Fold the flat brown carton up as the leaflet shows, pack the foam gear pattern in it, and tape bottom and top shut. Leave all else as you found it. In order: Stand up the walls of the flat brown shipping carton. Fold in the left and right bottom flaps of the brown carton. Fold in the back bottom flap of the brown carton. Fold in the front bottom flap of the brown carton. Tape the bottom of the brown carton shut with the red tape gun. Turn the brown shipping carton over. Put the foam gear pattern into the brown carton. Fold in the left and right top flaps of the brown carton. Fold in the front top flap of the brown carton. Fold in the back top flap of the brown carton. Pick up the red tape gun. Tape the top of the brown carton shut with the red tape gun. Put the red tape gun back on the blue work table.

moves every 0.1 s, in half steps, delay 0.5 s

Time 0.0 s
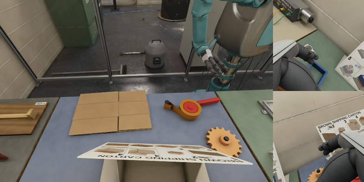C546 R597601382560537429433474430096t515488623i521606624m504606625e568526422 L756573386433549444426462556096t515512623i521394624m504394625e810573479

hold
B500497498
B500490494
B499480487
B498469481
B497460475
B497452470
B496446466
B496441463
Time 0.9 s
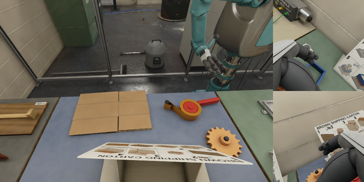C546 R594601383559537428432474431096t515488623i521606624m504606625e566526423 L753573385432549445427462557096t515512623i521394624m504394625e808573477

B495437460
B495435459
B495434459
B495436459
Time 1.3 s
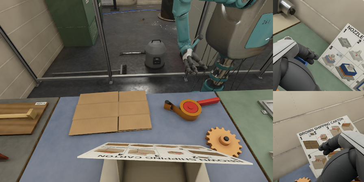C546 R567601384553537424427474437096t515488623i521606624m504606625e545526426 L726573373428549451432462563096t515512623i521394624m504394625e791573462

B495439461
B495443464
B496448467
B497455471
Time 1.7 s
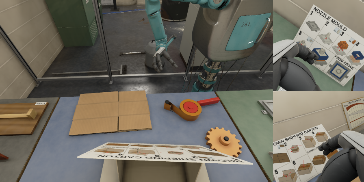C546 R528601390543537418419474446096t515488623i521606624m504606625e513526434 L685573359422549460440462571096t515512623i521394624m504394625e761573440

B498463477
B498472483
B499482489
B500492495
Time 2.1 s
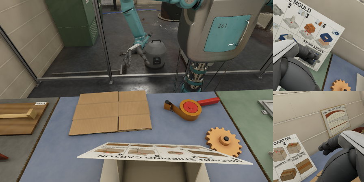C546 R493601400533537413414474456096t515488623i521606624m504606625e482526446 L644573351418549470449462577096t515512623i521394624m504394625e729573422

B500496499
B501492500
B501483500
B501474500
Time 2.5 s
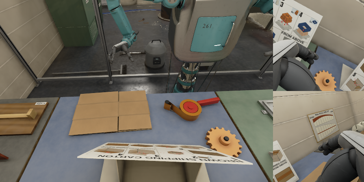C546 R473601408527537411411475462096t515488623i521606624m504606625e463526456 L621573349417549475454463580096t515512623i521394624m504394625e708573413

B502466500
B502460500
B502454500
B503449500
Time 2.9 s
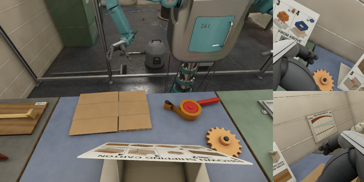C546 R470601408527537411411474463096t515488623i521606624m504606625e460526457 L618573349416549475454462581096t515512623i521394624m504394625e704573412

B503444500
B503440501
B504436501
B504434500
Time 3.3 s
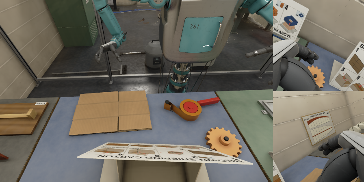C546 R454601407527537411411474463096t515488623i521606624m504606625e446526456 L602573347416549475454462581096t515512623i521394624m504394625e690573411

B503432500
B503431500
B504431500
B504431501
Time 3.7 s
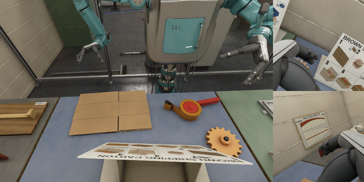C546 R432601405527537411411474462096t515488623i521606624m504606625e421526454 L580573346416549475454462581096t515512623i521394624m504394625e665573409

B504433501
B503436500
B503440500
B503444500
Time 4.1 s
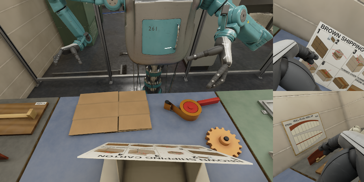C546 R398601402527537411411474462096t515488623i521606624m504606625e391526451 L546573343416549475454462581096t515512623i521394624m504394625e635573407

B503448500
B502454500
B502460501
B502467500
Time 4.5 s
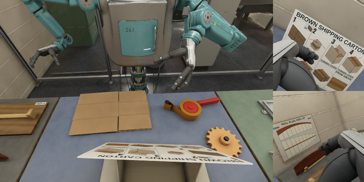C546 R368601400527537411411474462096t515488623i521606624m504606625e361526448 L516573340416549475454462580096t515512623i521394624m504394625e605573404

B502474500
B501482500
B500490500
hold
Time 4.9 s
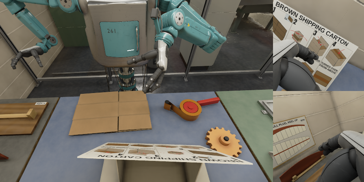C546 R346601397527537411411475462096t515488623i521606624m504606625e337526446 L494573338417549475454462580096t515512623i521394624m504394625e582573402

hold
hold
hold
hold
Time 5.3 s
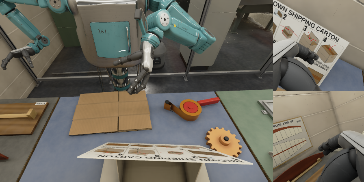C546 R336601396527537411411475462096t515488623i521606624m504606625e325526445 L484573337417549475454462580096t515512623i521394624m504394625e570573401

hold
hold
R531530474508486496500t500504501i500497501m500496500 L508520506503508497500t500497501i500503501m500504500
R567560446517472495500t500509501i500491501m500491500 L514542514504516495500t500491501i500509501m500509500
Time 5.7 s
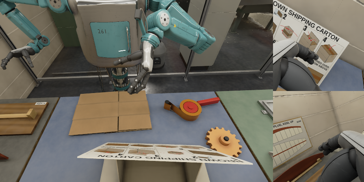C546 R336601397527537411411474462096t515488623i521606624m504606625e325526445 L484573337416549475454462580096t515512623i521394624m504394625e569573401

R596576426522460495500t500511501i500489501m500488500 L522560520503520493500t500488501i500511501m500512500
R615574421527452496500t500513500i500488500m500488500 L527568527505524491500t500488500i500512500m500512500
R625554424525448497500t500503500i500499500m500499500 L531572532502526491500t500489500i500511500m500512500
R627526428523446500500t500512501i500493501m500496500 L532572533501528493500t500488500i500511500m500512500
R623498437519446502500t500503500i500498500 L535570536499526492500t500486500i500511500m500512500
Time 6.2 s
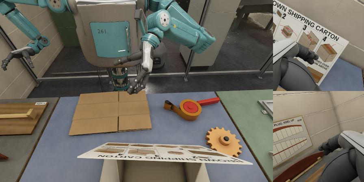C546 R338604395531539413412476458096t515489623i521605624m504606625e324528445 L484574338416550477455462581096t515512623i521395624m504395625e570573402

R615478446516448505500m500495500 L538568536498524493500t500488500i500511500m500512500
R600478455511450509500i500499499m500496500 L540564540495524493500t500489500i500512500m500512500
R587488462508450509500t500508500i500496500m500497500 L541560541495522493500t500491500i500512500m500512500
R566508469505454509500t501522498i500488500m500493499 L541558541493522492500t500491500i500508500m500507500
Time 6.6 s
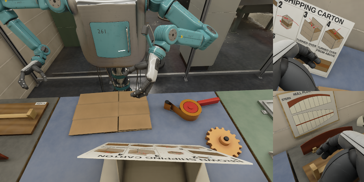C546 R363619379558550436431488429076t515502624i521592626m504593625e324537441 L489588344417555493468463587072t515497624i521410626m504409625e577573413

R548520475502460510500t500499500i500499500m500499500 L541554538491520492500t500492500i500506500m500505500
R527520486502470507500i500503500m500501500 L533540529492514494500t500497500i500504500m500504500
R509512495501482506500 L522524520495510496500i500502500m500501500
R501510498500488503500 L514516514497506497500t500494498i500506498m500503499
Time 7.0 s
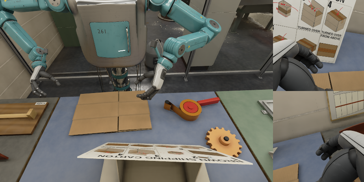C546 R386617369573558464459496409069t515506625i521590626m504590625e324541439 L496602352419559506481465592047t515484624i521422626m504422625e584570424

R500510497500488503500 L513516513497506497500t500498500i500501500m500501500
R498512496500488503500 L514518514495506496500i500499500
R498512496500488503500e501498483 L517518514495506496500e507484508
R493512499502486504500e504486475 L519518518495508496500i500499500
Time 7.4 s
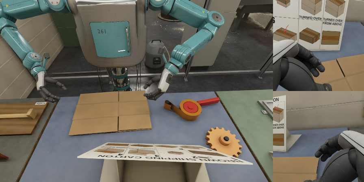C546 R399620364577564492492497400060t515511625i521585626m504587625e325549434 L506614361425564514494472596025t515473625i521433626m504433625e589565432

R483512502501484506500 L525518520492508494500
R480524509502482507500 L527528524494508495500
R477520510502482507500 L528526523492510494500
R472522516504482508500 L530526524492512491500
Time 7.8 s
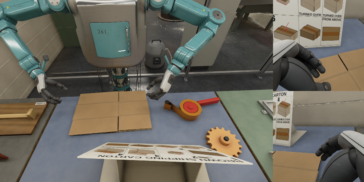C546 R399623363575566498501497400067t515506625i521588626m504588625e325551433 L509618364427566516498475597021t515471624i521436625m504435625e590564434

R469520519502482507500 L530524524492510491500
R480512512502490504500 L517514514
hold
L500502500
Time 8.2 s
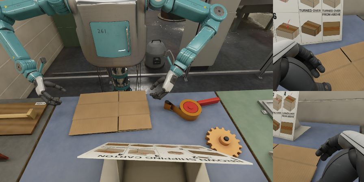C546 R396626364572569506512497401067t515506625i521588626m504588625e326549428 L515623368430570517503480598022t515472625i521434625m504435625e592559437

hold
hold
hold
R501500496
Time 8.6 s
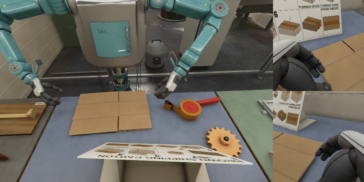C546 R391629367568572515523500403067t515506625i521588626m504588625e326547427 L520628373435574517508485598022t515472625i521434625m504435625e593556440

R502500491496500502500
R504498485493500502500
R508498478492502504500
R509498469489504504500
R510498465489506504500
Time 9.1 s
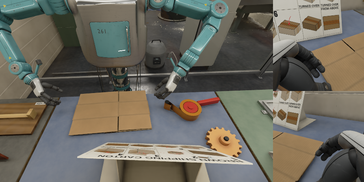C546 R391630367568572516522500403067t515506625i521588626m504588625e326547427 L520628373435574517508484598022t515472625i521434625m504435625e593556439

R511498460488506506500
R514498457487506507500
R514500457488506508500
R515502458490508510500
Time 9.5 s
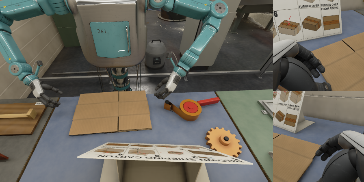C546 R392629363566574511522495402067t515506625i521588626m504588625e326548426 L520628373435574517508484598022t515472625i521434625m504435625e593556439

R516502461491508508500
R515506466494508508500
R514510470498508509500e511536496
R512512479501508508500e512542504
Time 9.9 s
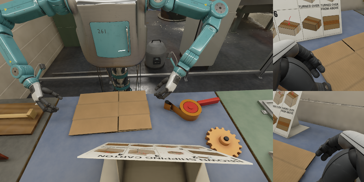C546 R395629354563578502518487402067t515506625i521588626m504588625e327551423 L520628373435574517508484598022t515472625i521434625m504435625e593556439

R512516489505506507500e511544512
R507518495509504505500e512546514
R505518504510502503500e512544520
R503516512512500502500e511542524
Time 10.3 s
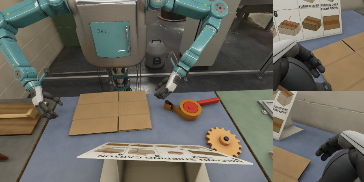C546 R398631346558581494513483402067t515506625i521588626m504588625e329557421 L520628373435574517508484598022t515472625i521434625m504435625e593556439

R499514520513498500500e512540530
R496512527514496496500e511538534
R492508529511494493500e510532539
R489506532509492492500e509530540
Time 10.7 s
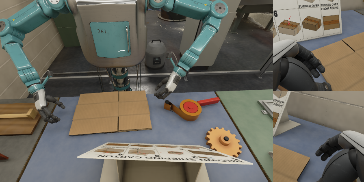C546 R400634344554584496510489401067t515506625i521588626m504588625e332566422 L520628373435574517508484598022t515472625i521434625m504435625e593556439

R487500536509492492500e510526542
R484496536506492489500e509522543
R482494535504492488500e507516542
R481494533503494490500e507514539
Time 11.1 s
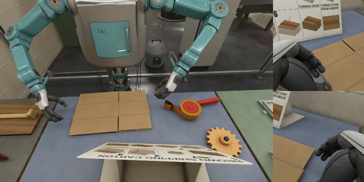C546 R399637349556583506512499401067t515506625i521588626m504588625e334575429 L520628373435574517508484598022t515472625i521434625m504435625e593556439

R480490528500494490500e505510535
R483490525499494492500e506506531
R482492522499496492500e504504527
R486494517498498493500e504502521
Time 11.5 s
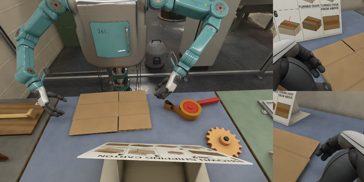C546 R397637357561578513518503402067t515506625i521588626m504588625e336580438 L520628373435574517508484598022t515472625i521434625m504435625e593556439

R490494512498498496500e502502514
R494494508
hold
hold
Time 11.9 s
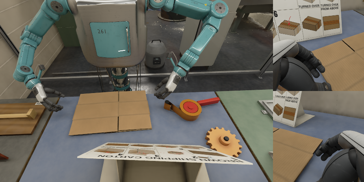C546 R393635363565574516522502403067t515506625i521588626m504588625e337583446 L520628373435574517508484598022t515472625i521434625m504435625e593556439

hold
R503514500 L488526498498502493500
R503526500 L478554498498502486500
R506532499 L474568497500500484500
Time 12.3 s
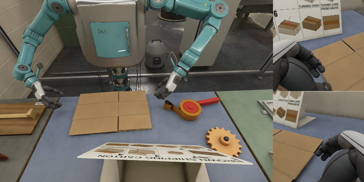C546 R391634366567572516523500403067t515506625i521588626m504588625e338583449 L520628373435574517508484598022t515472625i521434625m504435625e593556439

R504536501 L477566494498500486500
R504536501 L484554497
R504532501 L491540498498500496500
R504526501 L496530499500500497500
R503522500500500500500 L496522499
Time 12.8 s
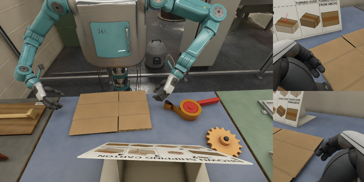C546 R391636366567572516523500403067t515506625i521588626m504588625e339585449 L518634373439577518509485598022t515472625i521434625m504435625e591561438

L498512499
R500504500 L500504500
Lm500499500
hold
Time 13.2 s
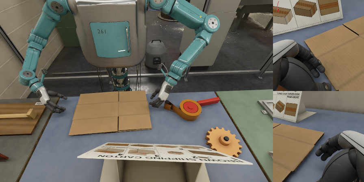C546 R392644366567572516523500403067t515506625i521588626m504588625e342589449 L514646372444581517508485599022t515472625i521435625m504435625e587572436

hold
L500506500
L500510500m499499501
Lm499498501
Lm499497502
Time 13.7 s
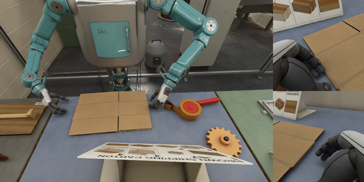C546 R393647366567572516523500403067t515506625i521588626m504588625e344591448 L514649372445581517508485599022t515472625i521435625m504435625e586574436

L502508504m499496502
Lm499495503
L500508503502500501500
R506504499 L493504502503500505500m499494503
R510508500 L483500502504498511500
R508508499 L473500499502496517500m500493503
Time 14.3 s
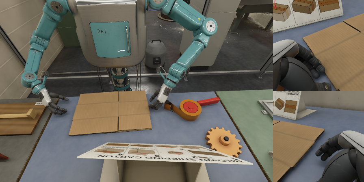C546 R393647366567572516523500403067t515506625i521588626m504588625e344590448 L514649371444581516508485599021t515472625i521435625m504437624e586574436

R506506499 L468500498502496520500
R504506501 L468500498502498520500
R504504501 L470502496502498520500m500496502
R506504502 L471504497502498517500
R509502502 L473504499501498511500
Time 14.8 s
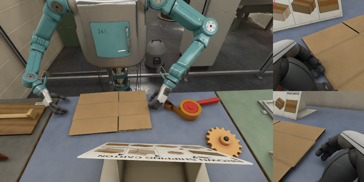C546 R394647366567572516523500403067t515506625i521588626m504588625e344591448 L512648372441579517508485599022t515472625i521434625m504436625e586574436

R512500502 L476502498502500507500m500498501
R514500501 L476502498500500503500
R519500502 L473502499500500503500
R521500506 L474500500
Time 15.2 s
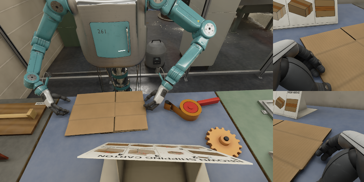C546 R395649366567572516523500403067t515506625i521588626m504588625e345592448 L506648371430570516508485599023t515472625i521434625m504433626e584576433

R521498506m502503502 L477498500
R518494507m503504503 Lm501490504
R518488507m504505503 Lm501489505
R518484507m505505503 Lm501488505
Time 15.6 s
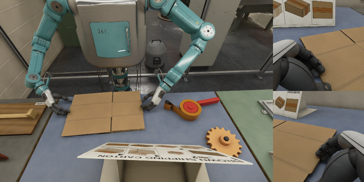C546 R396649366567573515522500403066t515506625i521588626m502586624e345592448 L502648370427567516507485599022t515472625i521434625m504436625e582579432

R518476507m506504502 L482496503m501487506
R518468507m507503502 L485496503m501485506
R518456507502494494500m508503501 L489498501
R521446506503494490500m508502501 L492498501m502485505
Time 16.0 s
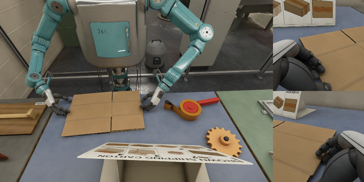C546 R396648366567573514521500402066t515506625i521588626m500586624e345591449 L501649370427567516507484599020t515472625i521435625m504439623e582580433

R523436506504492485500m508502501 Lm502484505
R528430507504492483500 L487500500
R532430505505494481500 L482502501m502485504
R535432505504496483500m504502501 L477502500
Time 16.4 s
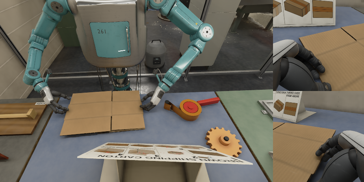C546 R396643366567573514520500402068t515506625i521588626m500589625e342589449 L501649370427567516507484599020t515472625i521435625m504438624e582579433

R540438504503496487500 L473502499
R545446505505498491500m502501500 L473502499i499500501m501490502
R549454506504498495500m500501500 L474504500m500491501
R553462507501498498500m499501500 L476504501m500493501
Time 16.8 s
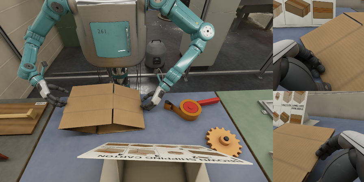C546 R399629367572568516522500402068t515506625i521588626m507588626e339584450 L502648370427566516507485599022t515472625i522434625m504435626e582578433

R556470507499498502500 L478504502i500497501m500497501
R562478506499498504500m498501501 L479504501m499500500
R566488507500498510500 L483506502i501494501m499503500
R565496509498498512500m498500501 L486506502i501493501m499504499
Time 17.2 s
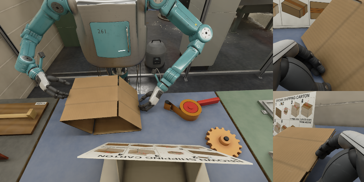C546 R407615367577561518522500403068t515506625i522588626m510589626e336581448 L499648370426566516507485599024t515472625i521435625m505430627e581581433

R542500505m498500500 Li501493501m499505499
R516500500500500503500m497500500 Li501494501m499505499
Lm499505499
Rm497500500 Lm499504499
